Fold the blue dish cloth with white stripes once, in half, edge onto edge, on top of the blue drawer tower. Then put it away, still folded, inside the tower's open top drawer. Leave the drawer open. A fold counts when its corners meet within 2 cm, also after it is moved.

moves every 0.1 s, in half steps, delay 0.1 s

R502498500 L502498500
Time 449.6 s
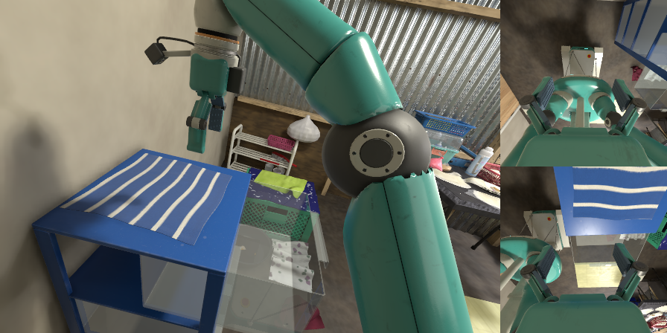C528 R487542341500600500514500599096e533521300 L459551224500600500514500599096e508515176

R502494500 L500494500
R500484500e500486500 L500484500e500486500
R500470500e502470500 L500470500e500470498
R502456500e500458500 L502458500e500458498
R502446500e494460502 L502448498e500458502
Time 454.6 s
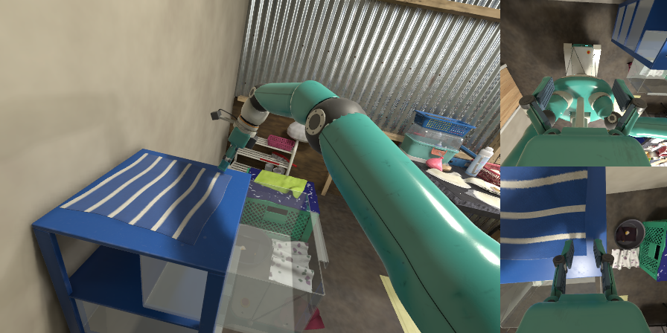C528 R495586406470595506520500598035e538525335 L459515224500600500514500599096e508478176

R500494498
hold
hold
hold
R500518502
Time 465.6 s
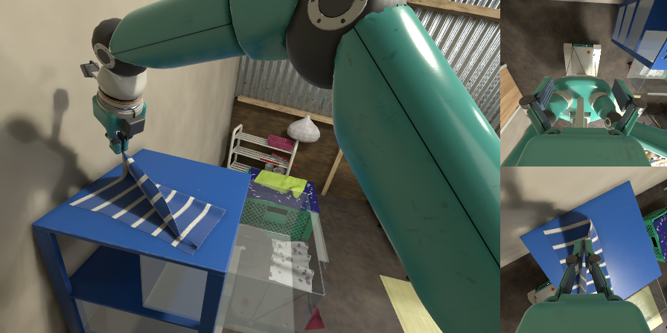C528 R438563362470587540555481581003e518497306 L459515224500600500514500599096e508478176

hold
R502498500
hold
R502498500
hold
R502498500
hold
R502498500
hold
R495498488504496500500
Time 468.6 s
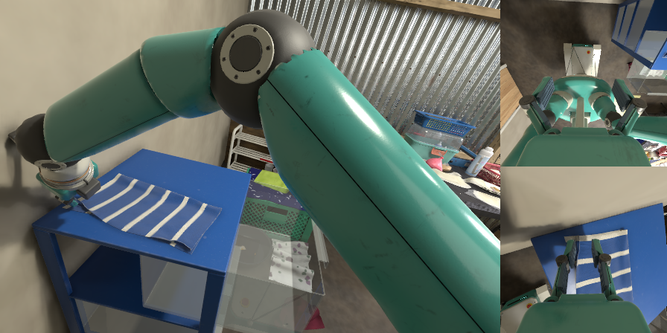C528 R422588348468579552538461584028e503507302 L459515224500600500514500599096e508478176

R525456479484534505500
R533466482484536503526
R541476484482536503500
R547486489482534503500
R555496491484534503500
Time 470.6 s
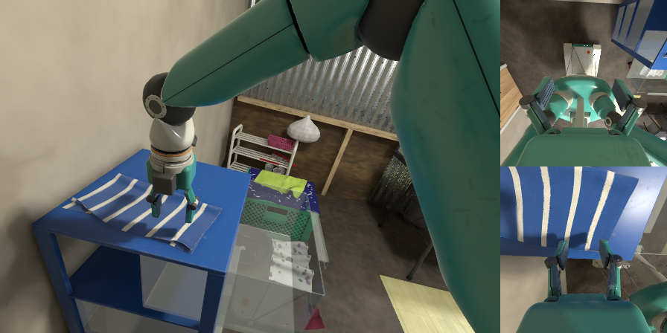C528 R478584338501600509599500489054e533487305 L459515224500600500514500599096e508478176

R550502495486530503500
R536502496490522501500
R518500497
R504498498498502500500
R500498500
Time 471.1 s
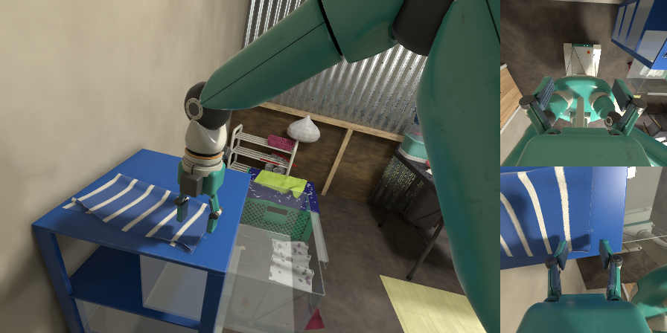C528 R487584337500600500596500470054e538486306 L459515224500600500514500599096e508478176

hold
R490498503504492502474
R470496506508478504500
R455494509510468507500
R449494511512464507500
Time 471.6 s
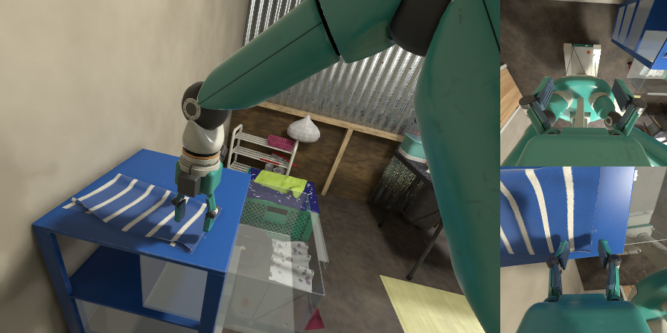C528 R483584338498600503598503480040e536486306 L460515224500600500514500599096e508478176

R449496511512464507500
R449496509512464507500
R451494511512464507500
R449494511512464507500
R449494511512464507500
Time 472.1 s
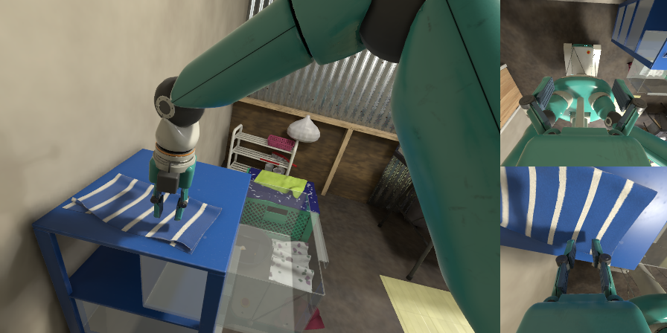C528 R469584341490599512599509514028e530489306 L459515224500600500514500599096e508478176

R449496509514464507500
R449494509513464509500
R449494509511464509500
R451494511512464507500
R451496511512464507500
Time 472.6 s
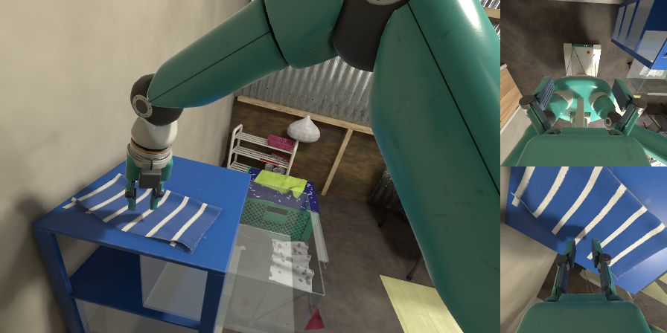C528 R455583343479596517588511547028e524492307 L459515224500600500514500599096e508478176

R449494509512466507500
R449494509512466507500
R449494509512464507500
R451494509511464509500
R449494511511464509500
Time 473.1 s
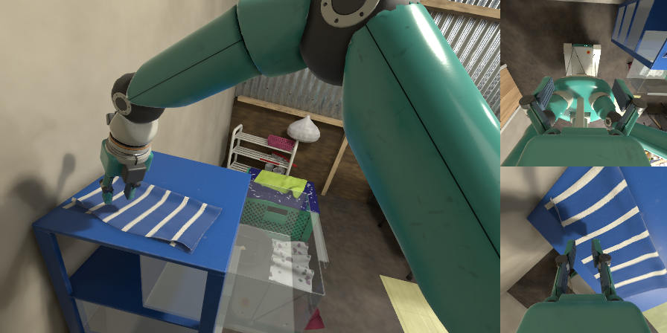C528 R443582345469593518570509571028e520496307 L459515224500600500514500599096e508478176

R451494511512464507500
R449494511512464507500
R447496509512464507500
R449500509511466509500
R453506507511466509500
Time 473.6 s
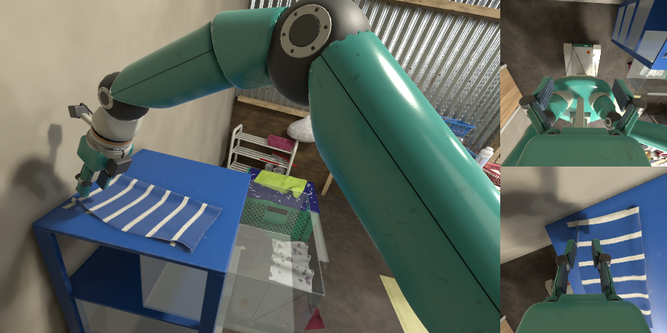C528 R428582348457589515539504592028e512504309 L459515224500600500514500599096e508478176

R461520508510474505500
R472536506504488502500
R482544505
R492538504
R498522502500500500491
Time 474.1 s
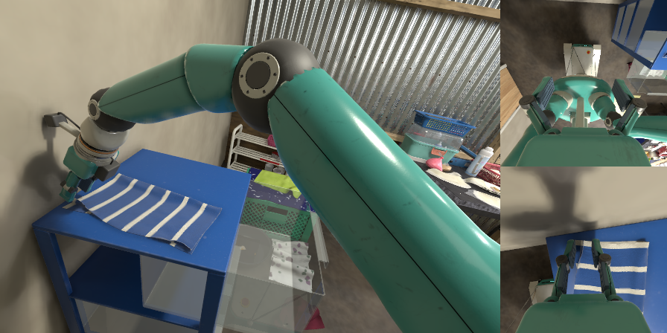C528 R420590350452587512525500597028e507514311 L459515224500600500514500599096e508478176

R502506504
R504498504502500502482
R504498504
R502498504500500500491
R502496504500500500495
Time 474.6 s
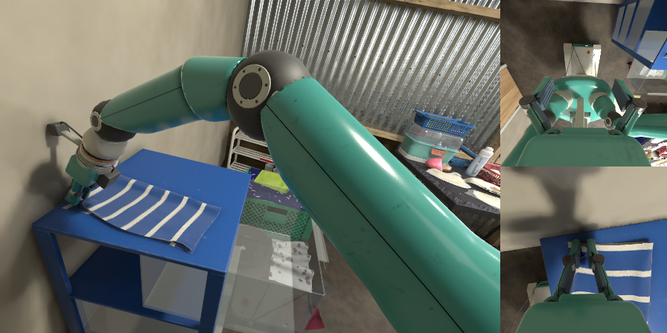C528 R420592351451586513525500597008e506514312 L459515224500600500514500599096e508478176

R506488508500500500500
R511470517
R516452527
R520440531
R524434532
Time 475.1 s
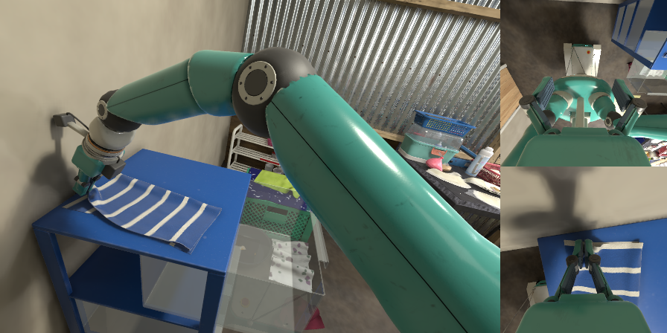C528 R422586355451586513525500597002e509512313 L459515224500600500514500599096e508478176

R526432528
R529432522
R529432514
R530436508
R526444506
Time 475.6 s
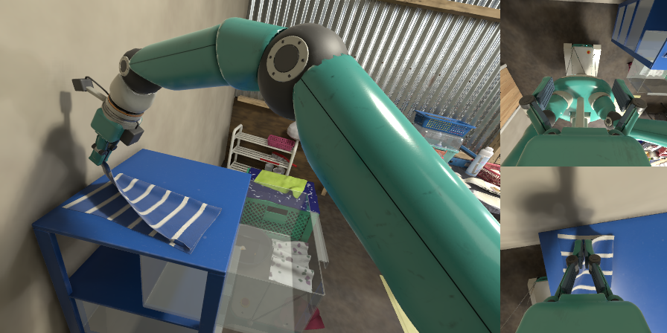C528 R429568361451586513525500597002e516504312 L459515224500600500514500599096e508478176

R518460503
hold
R502494500
hold
R502498500
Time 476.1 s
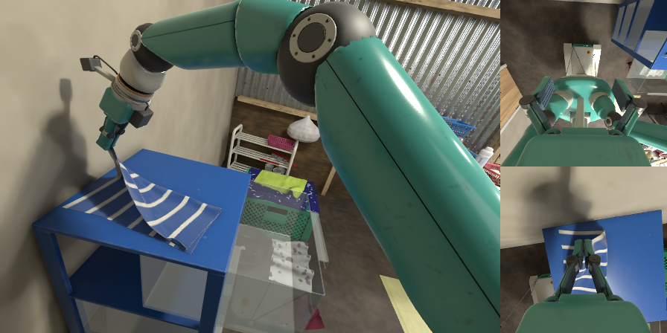C528 R432562362451586513525500597002e518502312 L459515224500600500514500599096e508478176

hold
hold
hold
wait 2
R495506480508500496500
R486516461516500495500
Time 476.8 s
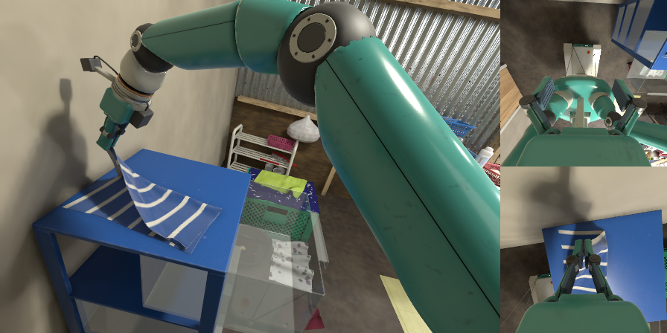C528 R432562362452587513525499597002e518501311 L459515224500600500514500599096e508478176

R477526453520500495500
R475532456522500495500
R472536460524500493500
R472538464524500493500
R474540470522500493500
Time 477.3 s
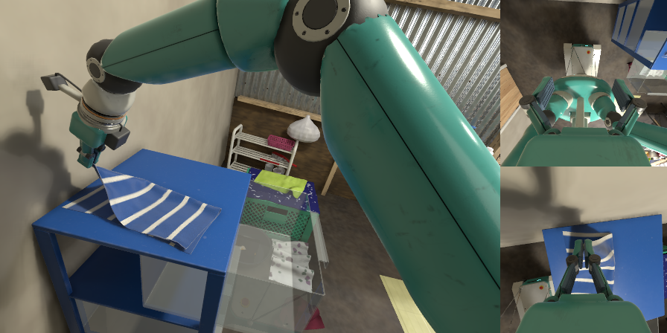C528 R426571351456585530524479595002e513499305 L459515224500600500514500599096e508478176

R475542476520500495500
R479542481518500497500
R483540481514500497500
R487536485508500498500
R491530489
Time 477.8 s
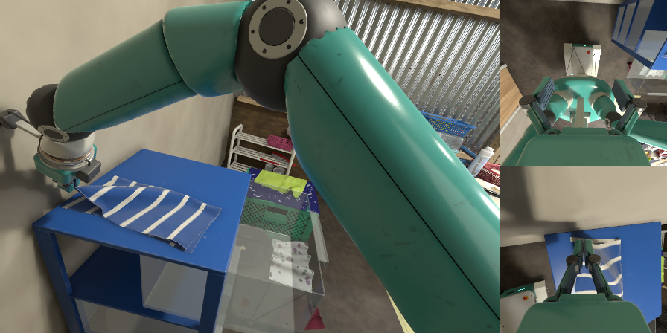C528 R420582344460581543523463590002e505505302 L459515224500600500514500599096e508478176

R496518496
hold
hold
hold
hold
R494506494
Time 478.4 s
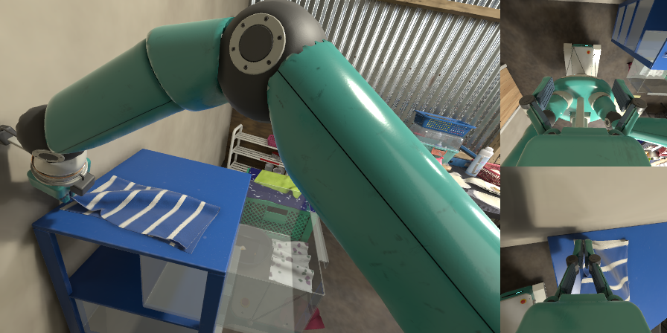C528 R419586344459580544523463590002e504506302 L459515224500600500514500599096e508478176

R491516489
R489522487
R492520492500500500514
R498508500
R504496508500500500522
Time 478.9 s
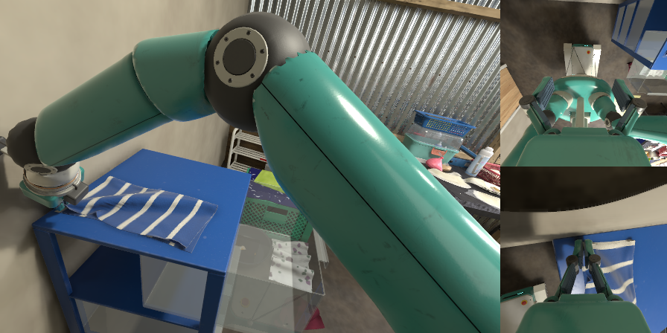C528 R416591341460580544523463590003e501509301 L459515224500600500514500599096e508478176

R505490510
R506490508
R506486502
R508480496500502500500
R513468489496514500500
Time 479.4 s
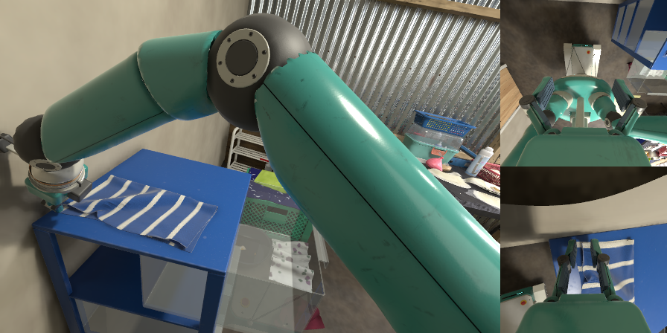C528 R417589343460580544523463590024e503507302 L459515224500600500514500599096e508478176

R519456485490526501500
R523454483486532503500
R529460484484534501530
R535470488484534501500
R541478492484534501500
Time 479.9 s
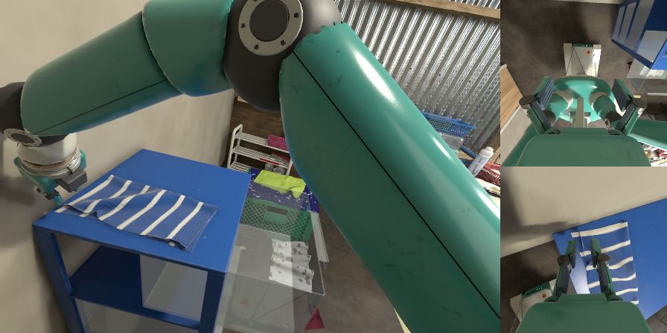C528 R423579339470585544546473585028e506501299 L459515224500600500514500599096e508478176

R548490495484534501500
R554498497484536501500
R556502497484536501500
R558504498484534501500
R558504500486534501500
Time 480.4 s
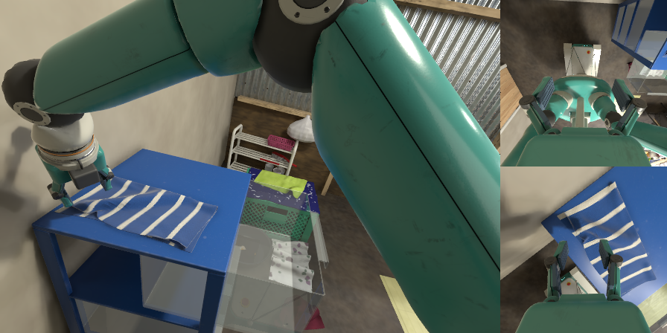C528 R436578338482590539571485569054e512496300 L459515224500600500514500599096e508478176

R560506500486534501500
R558506500484534501500
R558506500484534501500
R558504500484534501500
R558504500484534501500
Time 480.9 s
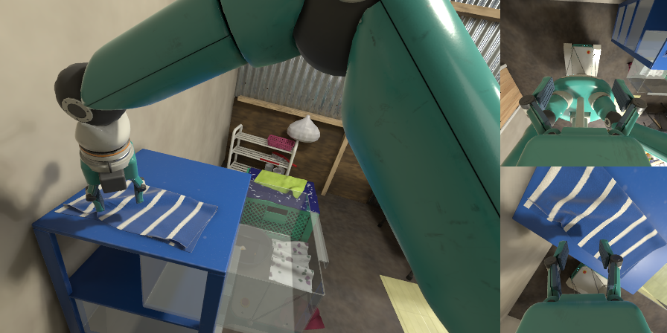C528 R452580338491595530589494545054e519492302 L459515224500600500514500599096e508478176

R558504498484534501500
R558506500484534499500
R558506500484534499500
R558506498484534501500
R558504498486534501500
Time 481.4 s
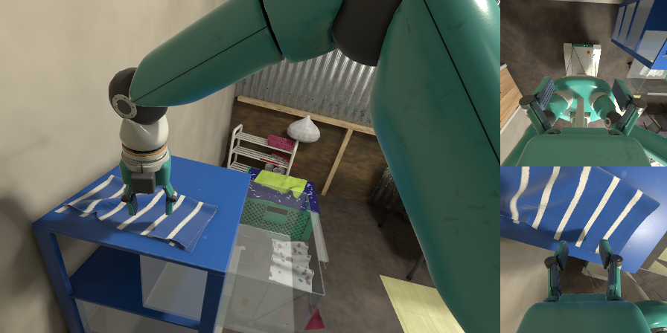C528 R467582338498598517599499515054e527489304 L459515224500600500514500599096e508478176

R556504497486534501500
R556504499484534501500
R556504499484534501500
R552504499486530501500
R542502499490526501500
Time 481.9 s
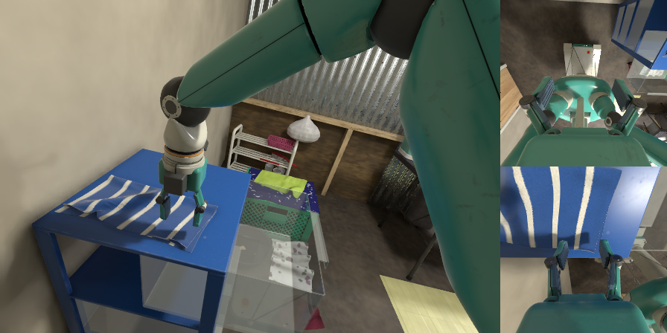C528 R482584338500600504599501484054e536486306 L459515224500600500514500599096e508478176

R524500499494516500500
hold
hold
hold
R502498500500456500474
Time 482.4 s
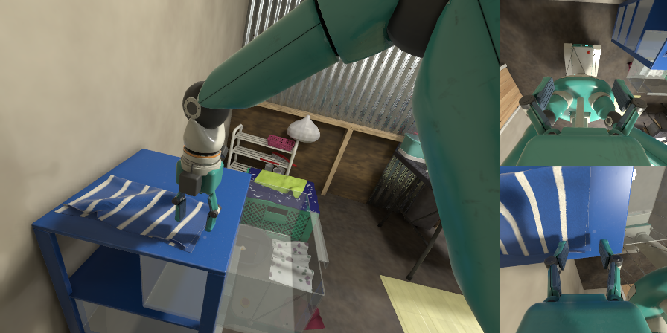C528 R486585337500600500597500475054e537486306 L459515224500600500514500599096e508478176

R502498500500414500500
R502498500500396500500
R500498500500396500500
R500498500500396500500
R500498498500400500500
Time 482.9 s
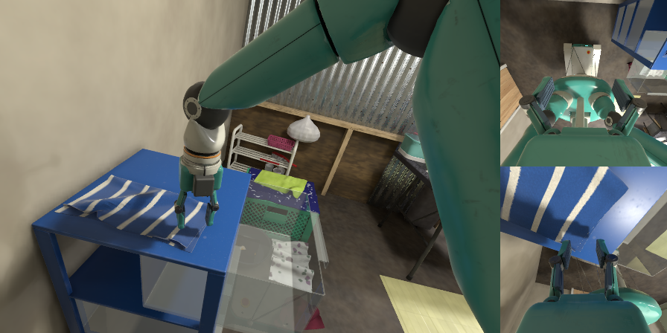C528 R486585337500600500587500550031e537486306 L459515224500600500514500599096e508478176

R494502494502422502500
R485506487504448506500
R481506483504462508500
R481506483504464508500
R483508483504466506500
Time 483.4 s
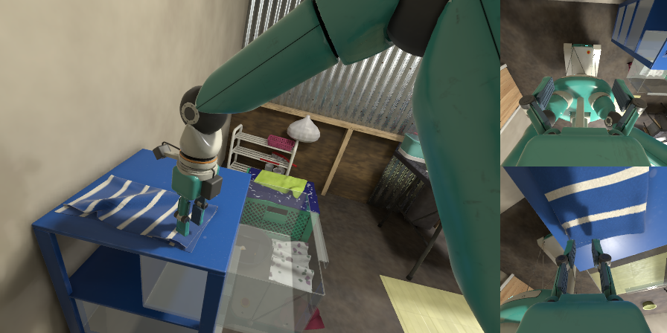C528 R483586335496600501548501588028e537486306 L459515224500600500514500599096e508478176

R483510483504466506500
R485512485502470506500
R487514489502476506500
R492520494502486504500
R498524496500496500491
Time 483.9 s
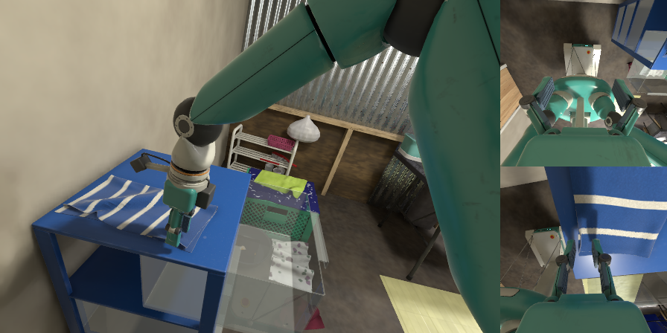C528 R479590331490599502520500598028e535487306 L459515224500600500514500599096e508478176

R502514500500500500500
R502502504500500500482
R502498504
R502498504500500500494
R502498504500500500495
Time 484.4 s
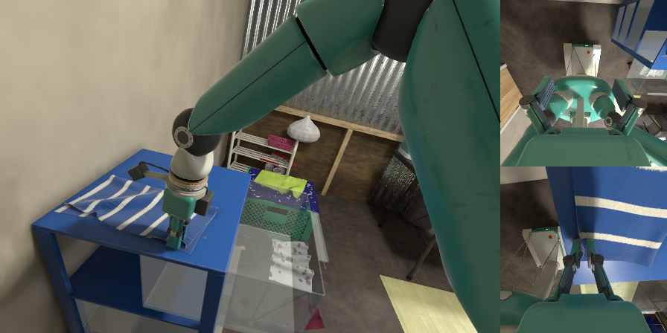C528 R479593331490599502519500598009e534488307 L460515224500600500514500599096e508478176

R504494504502500500500
R508484500514502495500
R510472499527502490500
R510470495533502488500
R515480491535502486500
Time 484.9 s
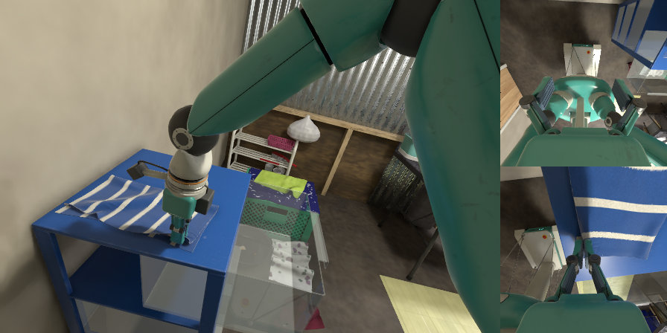C528 R480589332495599515520487597002e535485303 L459515224500600500514500599096e508478176

R517496487535502486500
R515508487533500488500
R511518489522500493500
R506520494512500497514
R504510502
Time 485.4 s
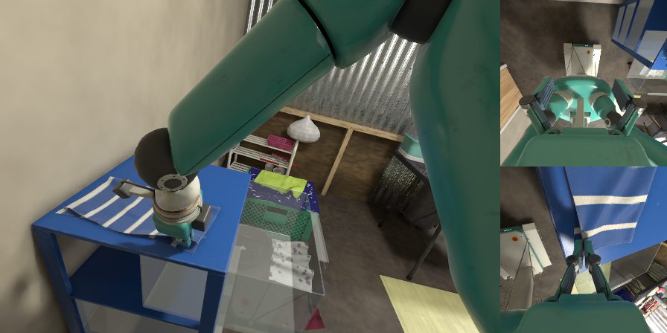C528 R484591329504592540518460590002e530485300 L459515224500600500514500599096e508478176

R504498508500500500521
R503490512
R503488510
R502486502
R500480496
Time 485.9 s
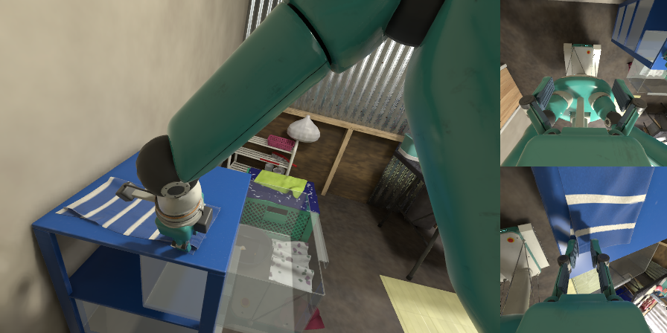C528 R484591331504591540517460590024e531485300 L459515224500600500514500599096e508478176

R498466492494500506500
R495456490485500511500
R482456499479498515500
R465464510475498515500
R459474518477498513500
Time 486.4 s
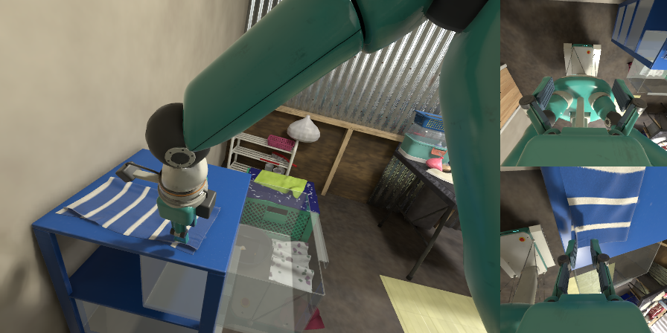C528 R481582330496595530519471594024e538481299 L460515224500600500514500599096e508478176

R463484518483498511500
R479492511492498508500
hold
hold
hold
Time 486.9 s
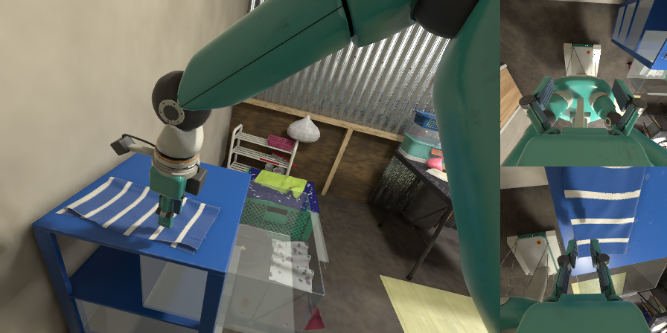C528 R475579333490598520520483596024e537482300 L460515224500600500514500599096e508478176

R469500510496500504489
R437502520492500508500
R412506529489498509500
R400508532489498511500
R396506534489498513500
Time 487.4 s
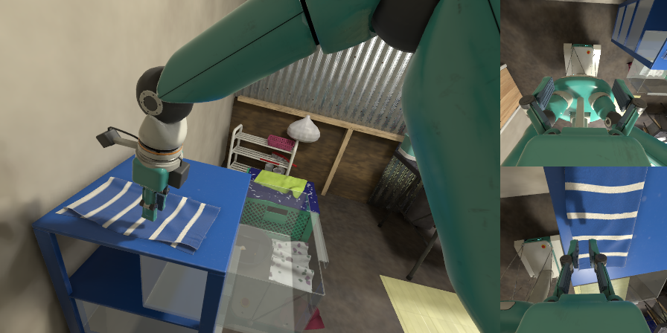C528 R461580337485598514520490597013e526490305 L459515224500600500514500599096e508478176

R396506536487498513500
R394506538487498513500
R396506536489498513500
R404512530489498513500
R416518525491498511500
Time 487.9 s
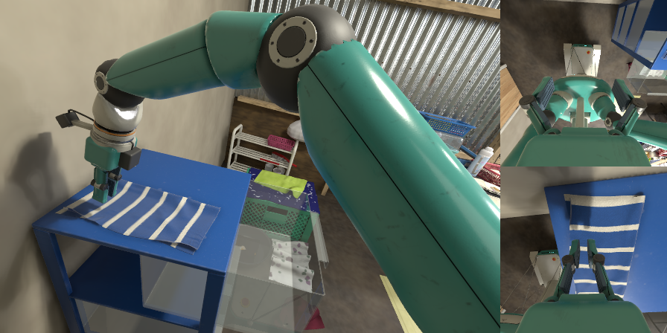C528 R433583346474597502519503598013e507512310 L459515224500600500514500599096e508478176

R437530518496500508500
R457538511
R478536507
R490526503500500500509
R496512498
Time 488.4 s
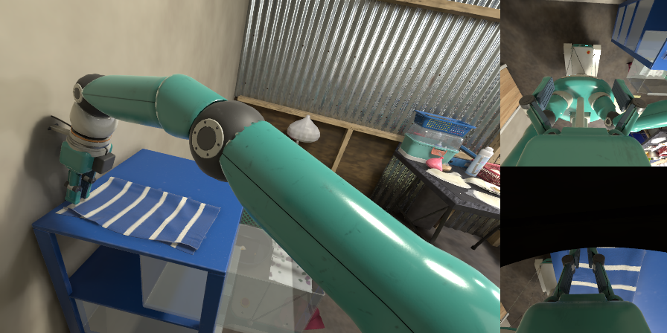C528 R420591350470595499518507598013e498529311 L459515224500600500514500599096e508478176

R498502494502500502518
R499502490
R499502490
R498502492506502498500
R500504494514502497500
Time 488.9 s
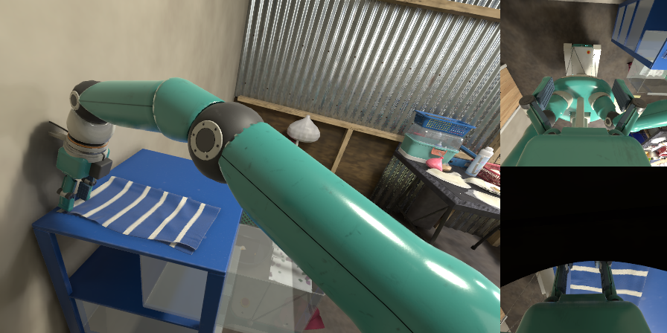C528 R419593348469595500518506598031e498527310 L460515224500600500514500599096e508478176

R500504494512502497500
hold
R504488498500504498500
R510468499498508498500
R520454495496520498500
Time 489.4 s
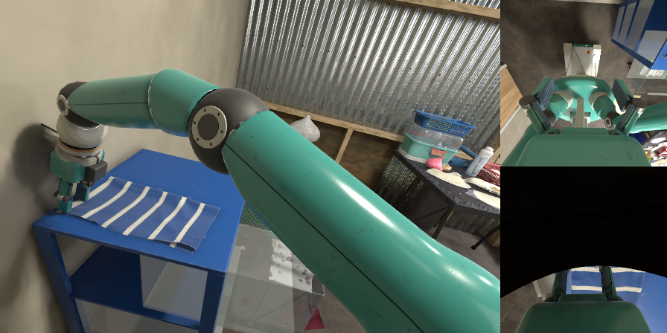C528 R420592347472596507521499598031e498523308 L459515224500600500514500599096e508478176

R534454494494532498523
R545464493494538496500
R551476493492538496500
R557486491492538496500
R563494492492538496500
